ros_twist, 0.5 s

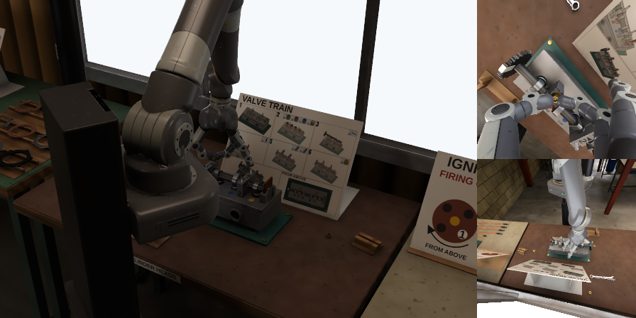R 365 374 160, -10 3 -99, 96 -26 -11, 6, tips 0 -17 158, 30 102 173, 0 12 160, -30 103 173. Base. Camera -316 -1042 1078, 41 76 -51, 88 -47 0

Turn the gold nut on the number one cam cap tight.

twist: {linear: {x: 0.000, y: -0.002, z: 0.002}, angular: {x: 0.00, y: 0.00, z: -0.64}}
gripper: {position: 0.000}
thumb: {thumb_x: 0.000, thumb_y: 0.000, thumb_z: 0.000}
index: {index_x: 0.000, index_y: -0.003, index_z: 0.002}
middle: {middle_x: 0.000, middle_y: 0.000, middle_z: 0.000}
ring: {ring_x: 0.000, ring_y: -0.005, ring_z: 0.002}
cmd_vel: {linear: {x: 0.000, y: 0.000}, angular: {z: 0.000}}
